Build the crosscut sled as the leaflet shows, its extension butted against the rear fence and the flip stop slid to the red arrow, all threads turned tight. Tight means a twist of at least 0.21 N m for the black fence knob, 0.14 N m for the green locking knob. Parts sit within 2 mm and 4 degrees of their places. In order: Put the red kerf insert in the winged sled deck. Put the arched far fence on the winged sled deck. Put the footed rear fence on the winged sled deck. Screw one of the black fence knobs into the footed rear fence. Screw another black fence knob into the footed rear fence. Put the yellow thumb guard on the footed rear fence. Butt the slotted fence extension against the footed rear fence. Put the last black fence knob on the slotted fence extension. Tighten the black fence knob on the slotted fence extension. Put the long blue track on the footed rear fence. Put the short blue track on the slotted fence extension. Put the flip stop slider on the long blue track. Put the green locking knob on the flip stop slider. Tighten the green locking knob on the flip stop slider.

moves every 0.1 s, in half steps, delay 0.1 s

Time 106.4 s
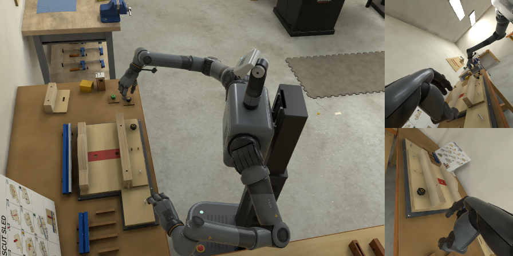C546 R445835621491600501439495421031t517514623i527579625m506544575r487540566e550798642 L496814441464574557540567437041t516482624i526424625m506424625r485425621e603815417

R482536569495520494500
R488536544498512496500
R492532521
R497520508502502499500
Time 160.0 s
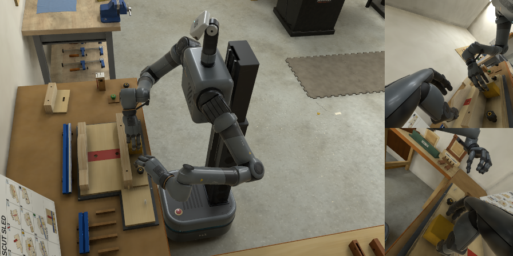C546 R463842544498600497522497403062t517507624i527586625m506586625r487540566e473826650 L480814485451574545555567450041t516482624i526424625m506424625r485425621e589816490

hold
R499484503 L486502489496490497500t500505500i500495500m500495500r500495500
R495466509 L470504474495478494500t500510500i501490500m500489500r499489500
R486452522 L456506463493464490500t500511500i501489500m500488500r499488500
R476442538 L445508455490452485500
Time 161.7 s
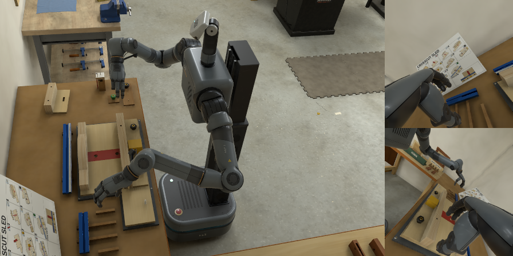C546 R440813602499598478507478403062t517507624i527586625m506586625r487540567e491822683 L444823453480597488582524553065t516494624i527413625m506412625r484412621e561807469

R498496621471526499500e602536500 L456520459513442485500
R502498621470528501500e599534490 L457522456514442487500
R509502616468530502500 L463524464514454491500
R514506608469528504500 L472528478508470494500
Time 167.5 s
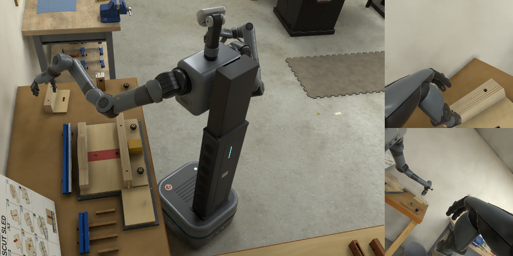C546 R555814715434574492426433491062t517507624i527586625m506586625r487540567e616835648 L340838621497600500599503515065t516494624i527412625m506412625r484412621e432804563

hold
L501500502
hold
hold
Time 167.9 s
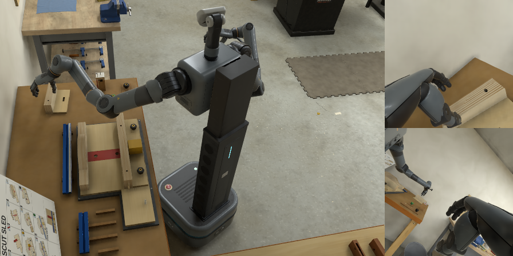C546 R555814715434574492426433491062t517507624i527586625m506586625r487540567e616835648 L339839621496600500599504515065t516494624i527412625m506412625r484412621e432804563

hold
L502518514500504500500
L505536529500508500500
L505548533498506501500
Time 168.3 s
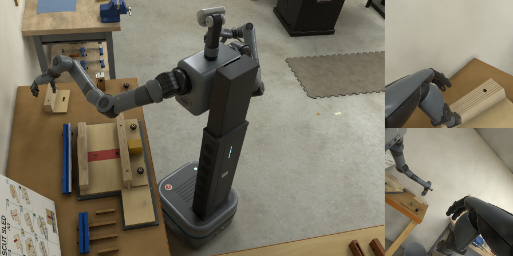C546 R555814715434574492426433491062t517507624i527586625m506586625r487540567e616835648 L340840622496600500599504514065t516494624i527412625m506412625r484412621e432805564

L502552528498504501500
L502548514500504500500
L502536504
L500520500
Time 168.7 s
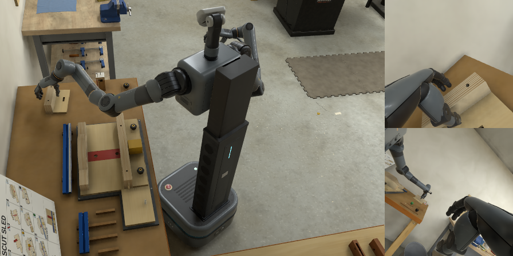C546 R555814715434574492426433491062t517507624i527586625m506586625r487540567e616835648 L340851628497600499599504510065t516494624i527412625m506412625r484412621e434808568

hold
hold
hold
hold
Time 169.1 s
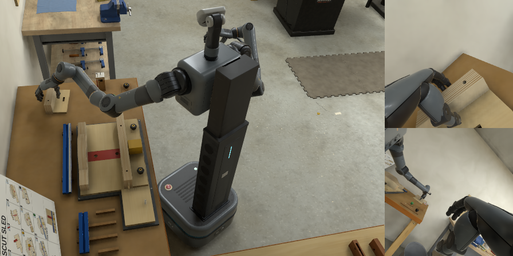C546 R555814715434574492426433491062t517507624i527586625m506586625r487540567e616835648 L340854628496600499599504510065t516494624i527412625m506412625r484412621e434808569

Lt501498500i500501500m500503500r500503500
Lt501492500i499507500m500508500r501509500
Lt500489500i499510500m500512500r501512500
Lt500489500i499510500m500512500r501512500
Lt500490500i499511500m500513500r501512500
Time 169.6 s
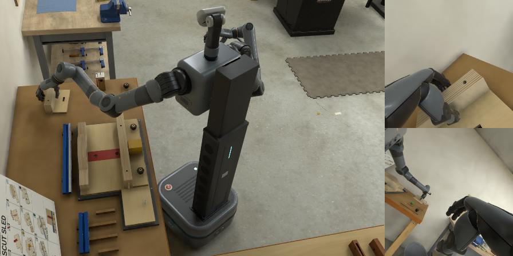C546 R555814715434574492426433491062t517507624i527586625m506586625r487540567e616835648 L340853628496600499599504510049t517486624i527420625m506421625r485422621e434808569

Lt500491500i499513500m500512500r501511500
Lt500502500i499507500m500506500r500505500
Lt500500499i500502499m500501499r500499500
Lt501487497i500506498m500503498r500502500
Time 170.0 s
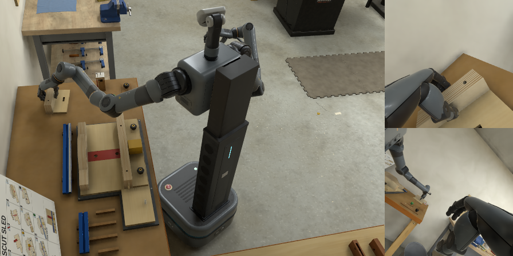C546 R555814715434574492426433491062t517507624i527586625m506586625r487540567e616835648 L340853628496600499599504510035t517482624i526431625m506431626r485431621e434808569

L502500499t502473493i499512496m500507497r500503499
Lt503466490i499517495m500510497r500504499
Lt503468490r500505499
Lt503468490i499518495m500511497
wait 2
L502478499500506500500t503470491i499516495
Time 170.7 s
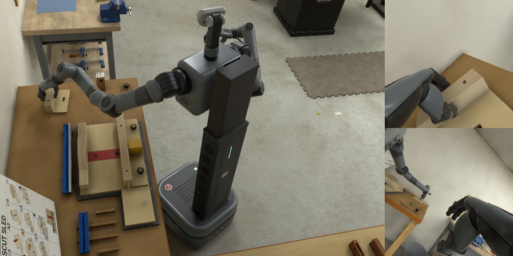C546 R555814715434574492426433491062t517507624i527586625m506586625r487540567e616835648 L340854628496600499599504510031t517479623i525432625m506432625r486432621e434808569

L509458500500514500500t503472492i499515496m500509497e492486470
L531440501500532500500t503473493i499514496
L553430499500548500500t502475493i499513496m500508497
L566428499500556500500t502477494
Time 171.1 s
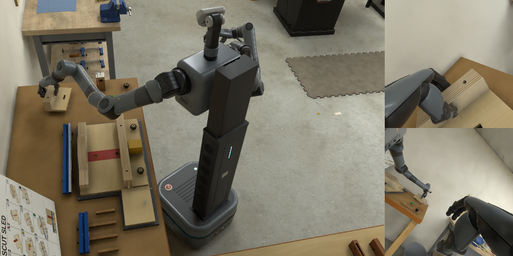C546 R554814715434574492426433491062t517507624i527586625m506586625r487540567e616836648 L343846628496600500600504497031t517480624i525432625m506432625r486432621e433807562

L573430500499558498500i499512497r500503499
L577434503501558497500
L580436504501558497500t502476494r500503499
L580442501499558498500t501475494
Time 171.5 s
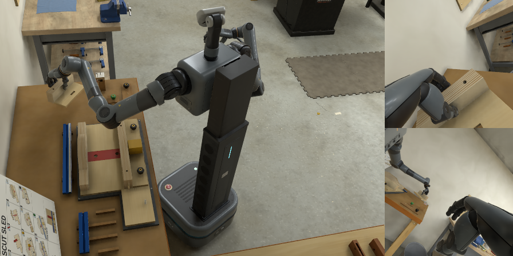C546 R555814715434574492426433491062t517507624i527586625m506586625r487540567e616836649 L358832628496600501589504455031t517480624i525432625m506432625r486432621e435803544

L580444501499558498500
L576450501501554497500
L567462501501548497500
L554480501499536498500
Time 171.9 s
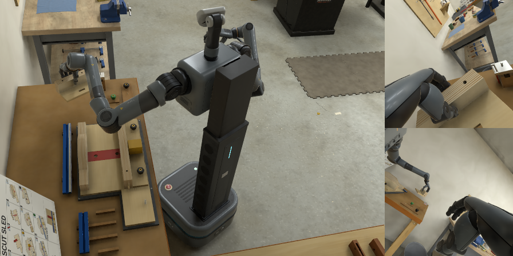C546 R555814715434574492426433491062t517507624i527586625m506586625r487540567e616836649 L376821628497600503563504422031t517480624i525432625m506432625r486432621e438798534

L538494502500524500500t502476494
L519498502502512499500
L504498500501504497500
hold
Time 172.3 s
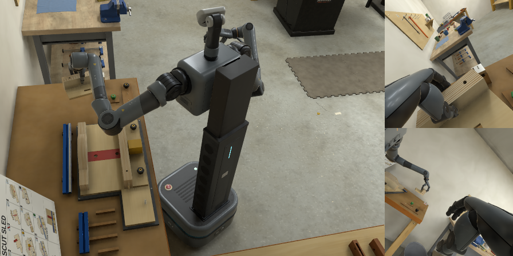C546 R555814715434574492426433491062t517507624i527586625m506586625r487540567e616836648 L384819629497600503546504411031t517480624i525432625m506432625r486432621e439797530

hold
hold
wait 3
L503496501
hold
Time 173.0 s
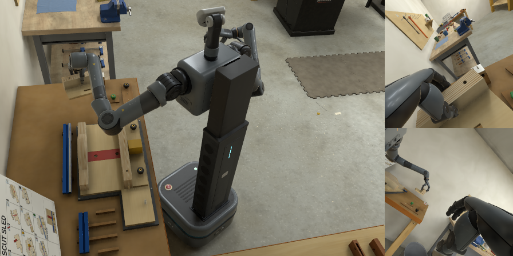C546 R555814715434574492426433491062t517507624i527586625m506586625r487540567e616836648 L384819628498600503546504411031t517480624i525432625m506432625r486432621e439797531

hold
hold
B500500501
B500500506
B500500515
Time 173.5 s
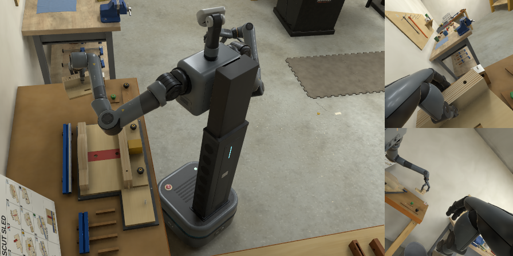C546 R555814715434574492426433491062t517507624i527586625m506586625r487540567e616836648 L384819629498600503546504411031t517480624i525432625m506432625r486432621e439797531

B500500524
L500498496 B500500532
R499500498 B500500538
R499500498 B500500544
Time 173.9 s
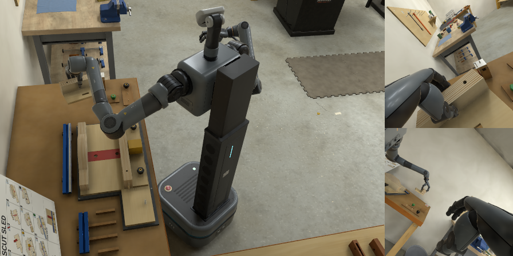C546 R548814715434574488427433488062t517507624i527586625m506586625r487540567e613836652 L383818620498600503550504414031t517480624i525432625m506432625r486432621e443797523

B500500550
R500498500 B500500556
L501496497 B500500561
B500500566
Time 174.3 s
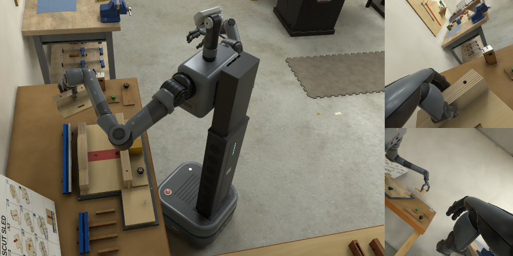C546 R527814713437574478430433476062t517507624i527586625m506586625r487540567e602836661 L380819592498600503564504423031t517480624i525432625m506432625r486432621e455797508

R500500500 B500500571
B500500575
B500500578
B500500580
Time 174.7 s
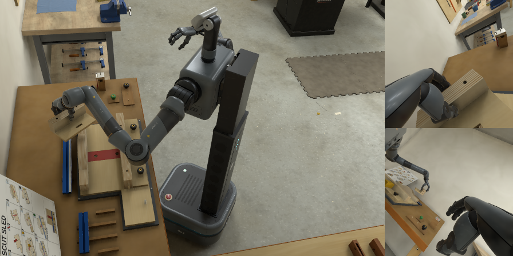C546 R502814705443574465436433461062t517507624i527586625m506586625r487540567e586836670 L383819555497600502578504438031t517480624i525432625m506432625r486432621e474797489

R501500497 B500500581
B500500583
L502496499t501476494m500507498 B500500584
B500500583
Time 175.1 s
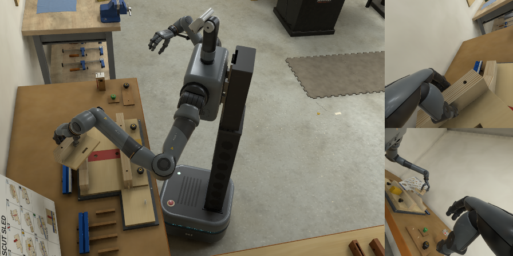C546 R475814689454574452448433447062t517507624i527586625m506586625r487540567e565836676 L397819515497600502591504459031t517480624i525432625m506432625r486432621e501797473

B500500581
B500500579
B500500576
B500500573
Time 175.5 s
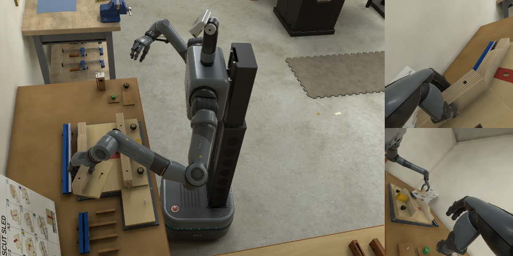C546 R455814670465574443461433437062t517507624i527586625m506586625r487540567e543836677 L417819482496600501598504480031t517480624i525432625m506432625r486432621e532797464

B500500569
B500500565
L499498503 B500500559
R502500504 B500500553
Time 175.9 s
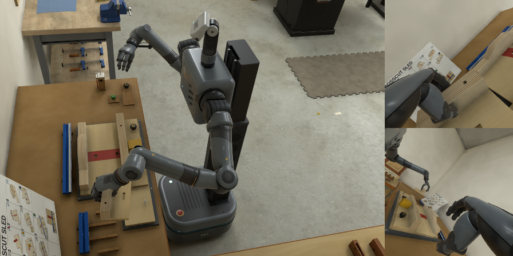C546 R438814644480574436477433429062t517507624i527586625m506586625r487540567e525836673 L447818453496600500600504505031t517480624i525432625m506432625r486432621e559797463

B500500547
B500500540
B500500533
L499496503 B500500526
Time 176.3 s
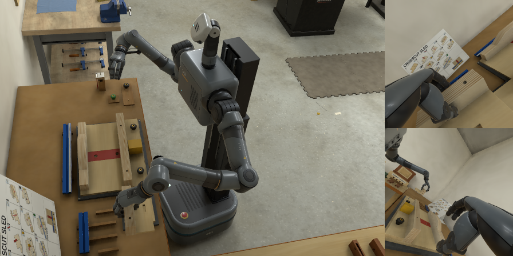C546 R431814626490574434488433427062t517507624i527586625m506586625r487540567e513836668 L468819439496600499598504519031t517480624i525432625m506432625r486432621e577797465

B500500519
L499496503 B500500511
R500500504 L499496503
hold
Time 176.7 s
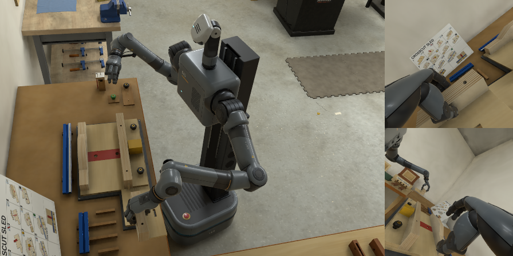C546 R429814619494574434493433426062t517507624i527586625m506586625r487540567e508836665 L478819434496600499597504526031t517480624i525432625m506432625r486432621e585797467

hold
hold
hold
L494500516
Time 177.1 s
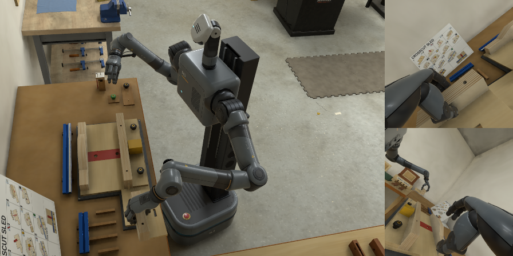C546 R429814619494574433493433426062t517507624i527586625m506586625r487540567e508836665 L478818435496600499597504526031t517480624i525432625m506432625r486432621e585797467

L486504536
L479508554500502500500
L475514568500504500500
L473522573
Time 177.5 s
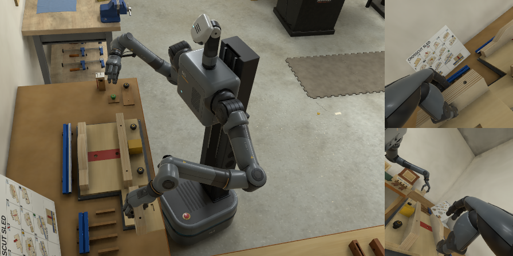C546 R429814619494574433493433426062t517507624i527586625m506586625r487540567e508836665 L474820443496600499597504525031t517480624i525432625m506432625r486432621e584798467

L473526573500502500500
L476528565500504500500
R500500500 L481530549
L489530532
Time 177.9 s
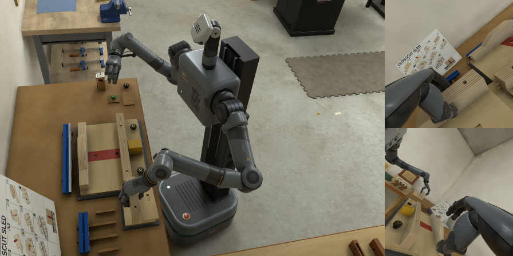C546 R429814619494574433493433426062t517507624i527586625m506586625r487540567e508836665 L468827458496600499597504522031t517480624i525432625m506432625r486432621e582802468

L495526518
L499514507
hold
L500498500
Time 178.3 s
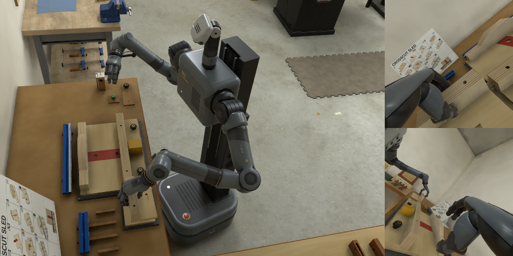C546 R429814619494574433493433426062t517507624i527586625m506586625r487540567e508836665 L467832461496600499597504522031t517480624i525432625m506432625r486432621e581805469

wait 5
R501500502
hold
hold
L495512504499502498500
L489526510497504499500
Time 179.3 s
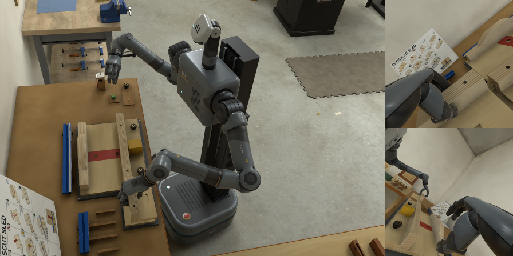C546 R429814619494574433493433426062t517507624i527586625m506586625r487540567e508836665 L467832461496600499597504522031t517480624i525432625m506432625r486432621e581805469

L488530508
L495526504
L501514502
hold
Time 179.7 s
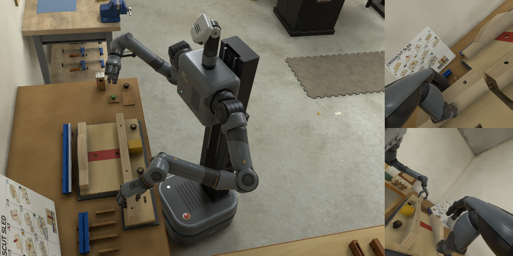C546 R429814619494574433493433426062t517507624i527586625m506586625r487540567e508836665 L465839462497600498598504520031t517480624i525432625m506432625r486432621e580808470

hold
hold
hold
L500496500503502496500
L501496502505504496500
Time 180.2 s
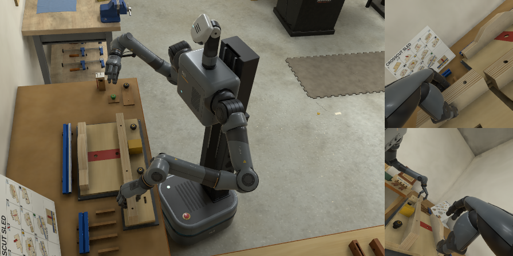C546 R429814619494574433493433426062t517507624i527586625m506586625r487540567e508836665 L465839462497600498598503520031t517480624i525432625m506432625r486432621e580808471

L501496502i500511498
hold
hold
Lt501478495i500511497
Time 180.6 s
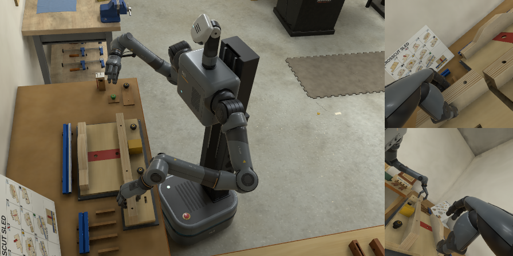C546 R429814619494574433493433426062t517507624i527586625m506586625r487540567e508836665 L465839462498600500598502519031t517480624i525432625m506432625r486432621e579807470

hold
hold
Lt502479495r500502499
L500498500503500501500
L500502500
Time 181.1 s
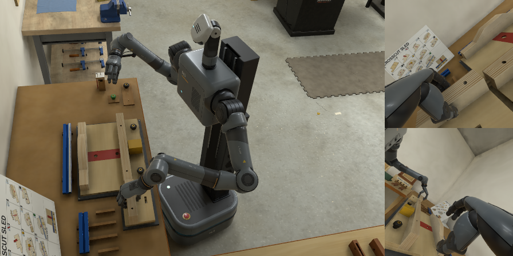C546 R429814619494574433493433426062t517507624i527586625m506586625r487540567e508836665 L465839463498600500598502519031t516480624i525432625m506432625r486432621e579807470

L500506500i499511497r500502500
L501508502
L501508502
L500508500
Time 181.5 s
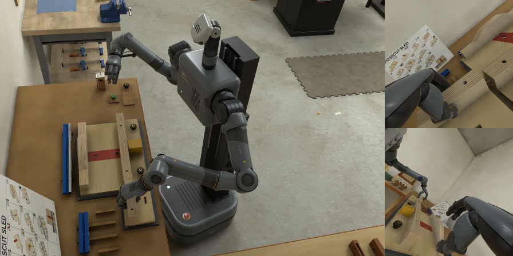C546 R429814619494574433493433426062t517507624i527586625m506586625r487540567e508836665 L465841463498600501598502519031t517480624i525432625m506432625r486432621e579808471

L502508499
L502508499
L500508500
L501508502
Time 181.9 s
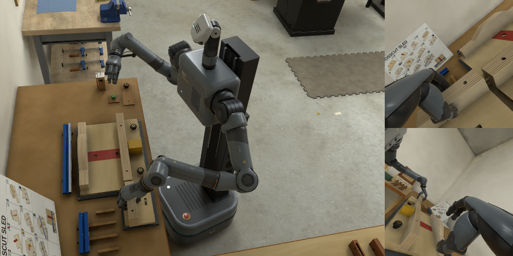C546 R429814619494574433493433426062t517507624i527586625m506586625r487540567e508836665 L465843462498600501598502519031t517480624i525432625m506432625r486432621e580809471

L501508502
L501508502
L500508500
L500508500
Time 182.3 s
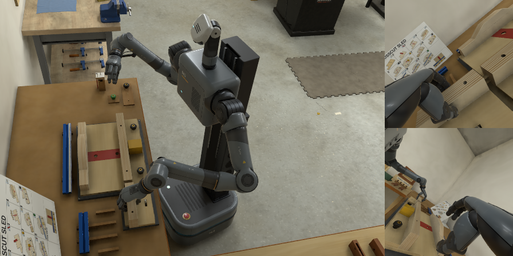C546 R429814619494574433493433426062t517507624i527586625m506586625r487540567e508836665 L465845462498600501598502519031t517480624i525432625m506432625r486432621e580810472

L500508500
L501506502
hold
Lt502478494i499512496r500503499
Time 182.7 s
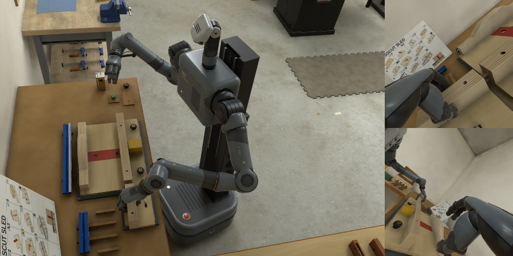C546 R429814619494574433493433426062t517507624i527586625m506586625r487540567e508836665 L465847462498600501598502519031t517480624i525432625m506432625r486432621e580810472

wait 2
L499500503500498500500t502474493i499514496m500508497
L499500507t503472492i499515496
L499500512t503471492m500509497r500503499
L497500512502498499500
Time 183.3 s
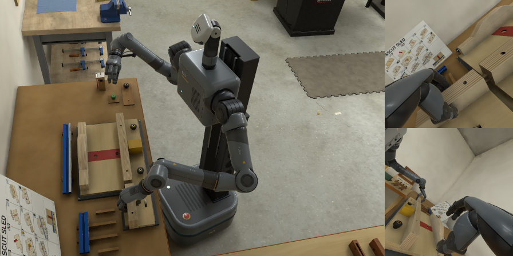C546 R429814619494574433493433426062t517507624i527586625m506586625r487540567e508836665 L465848463498600501598502520031t516480623i525433625m506432625r486432621e580811472

L497500512i499515495
L497500517
L496500520t504473493i499514496m500508497
L500496500500500500500
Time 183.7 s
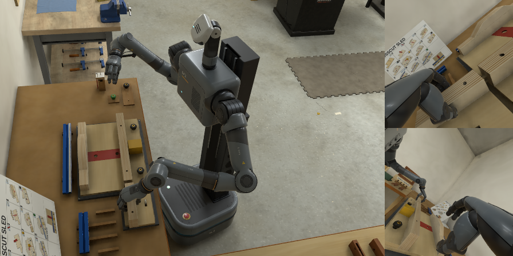C546 R429814619494574434493433426062t517507624i527586625m506586625r487540567e508836665 L465848464498600501598502521031t515480623i525433624m506432625r486432621e579811473

hold
hold
hold
hold
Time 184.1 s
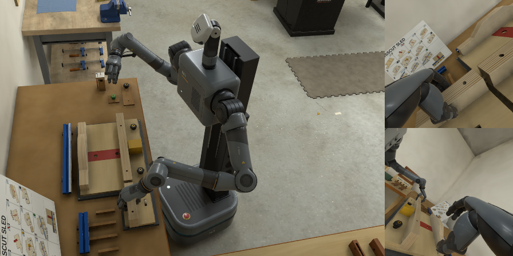C546 R429814620494574433493433426062t517507624i527586625m506586625r487540567e508836665 L465847464498600501598502521031t516480624i525433625m506432625r486432621e579811473

L501498502
R500500500 L498496505t503474493i499513496r500502500
L497498508500498500500
L498498510
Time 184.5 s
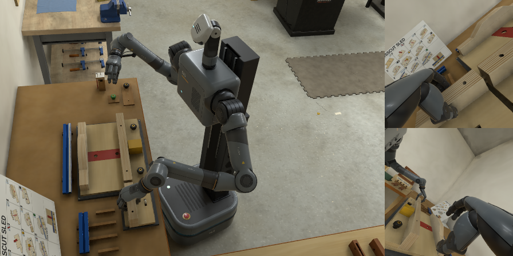C546 R429814619494574433493433426062t517507624i527586625m506586625r487540567e508836665 L465847465498600501598502521031t516480624i525433625m506432625r486432621e579811473

L498498510
L498498510
L498498510
L498498510
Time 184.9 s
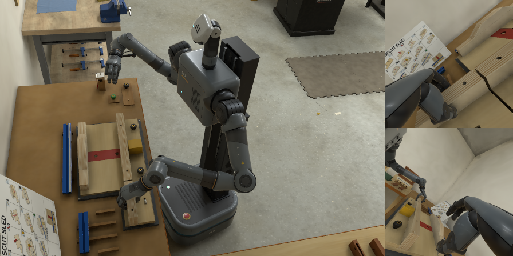C546 R429814619494574433493433426062t517507624i527586625m506586625r487540567e508836665 L464848467498600501598502522031t515480623i525433625m506432625r486432621e579812473

R501500502 L496498511
L498498510
L498498510
hold
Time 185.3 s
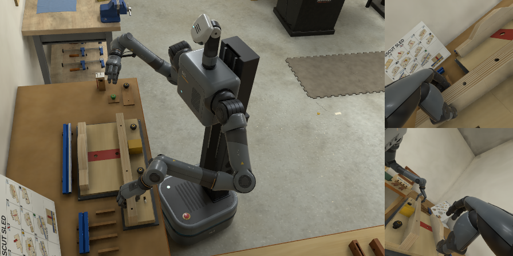C546 R429814619494574434493433426062t517507624i527586625m506586625r487540567e508836665 L464848468498600500598502522031t514480623i525433625m506432625r486432621e578813473

hold
Lt503481496i499510497m500506498
Lt501493499i500503499m500502499r500501500
Lt500501500i500499500m500499500r500499500
L500496509t500501500i500499500m500499500r500498500
Lt501501500i500498500m500498500r500498500
